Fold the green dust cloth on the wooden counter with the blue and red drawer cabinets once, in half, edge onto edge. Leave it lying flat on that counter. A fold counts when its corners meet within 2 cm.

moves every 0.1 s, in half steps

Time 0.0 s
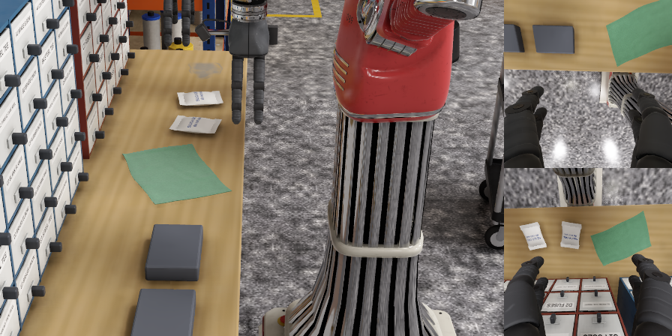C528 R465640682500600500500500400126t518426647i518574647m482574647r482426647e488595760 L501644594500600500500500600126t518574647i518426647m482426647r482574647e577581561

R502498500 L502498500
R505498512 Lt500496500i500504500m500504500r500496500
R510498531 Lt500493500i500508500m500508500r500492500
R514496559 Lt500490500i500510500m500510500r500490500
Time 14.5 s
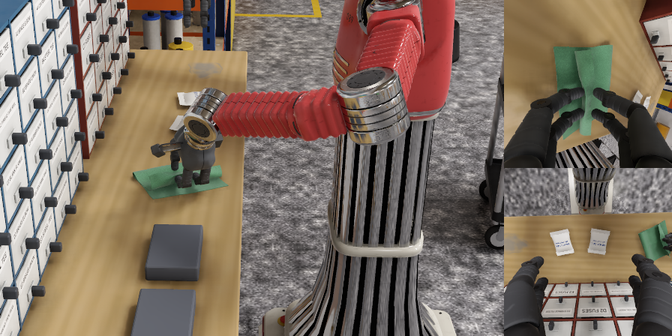C528 R473640712500600500500500400126t518426647i518574647m482574647r482426647e493596790 L470698630477578557470438573016t518517646i518484646m482485646r482516646e551628553

Lt500505501i500494501m500493501r500506501
Lm500498500
Lt500499500r500499500
Lm500501500
hold
L502496498t500502500i500498500m500498500r500502500
L505484490t500506500i500495500m500495500r500506500
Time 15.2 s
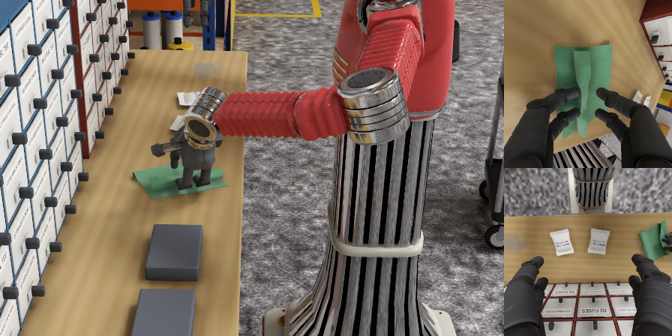C528 R473640712500600500500500400126t518426647i518574647m482574647r482426647e493596790 L471698630477579557470438573023t518520646i518480647m482480646r482519646e551628553

L509466483t500509500i500491500m500491500r500509500
L511446477t500510500i500489500m500489500r500511500
L512432475t500511500i500488500m500488500r500511500
L509424481t500510500i500489500m500489500r500511500
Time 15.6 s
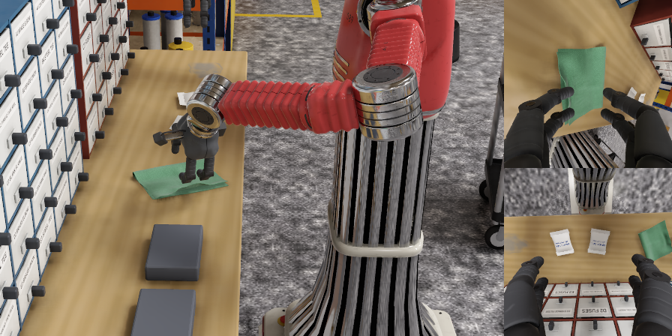C528 R473640712500600500500500400126t518426647i518574647m482574647r482426647e493596790 L472688625476578557470438573046t518531647i518469647m482469646r482531647e557625552

L507422486
L505436490
L502452494
L502474498
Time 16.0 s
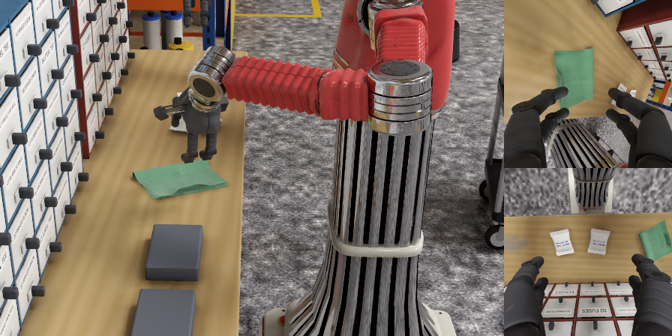C528 R473640712500600500500500400126t518426647i518574647m482574647r482426647e493596790 L473675623477579557470438573059t518538647i518462647m482462646r482538647e560623551

hold
hold
L500498500
hold
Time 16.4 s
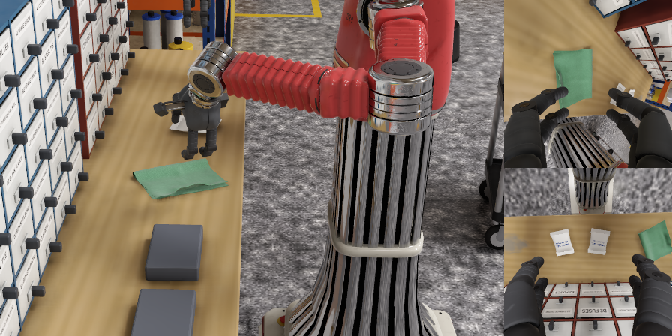C528 R473640712500600500500500400126t518426647i518574647m482574647r482426647e493596790 L473674623477579557470438573059t518538647i518462647m482462646r482538646e560623551

hold
hold
hold
hold
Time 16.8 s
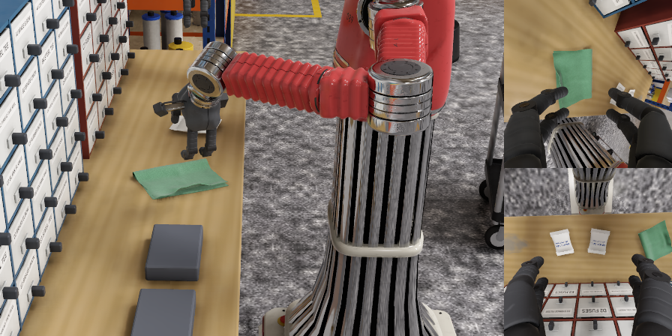C528 R473640712500600500500500400126t518426647i518574647m482574647r482426647e493596790 L473674623477578557470438573059t518538647i518462647m482462646r482538646e560623551

done
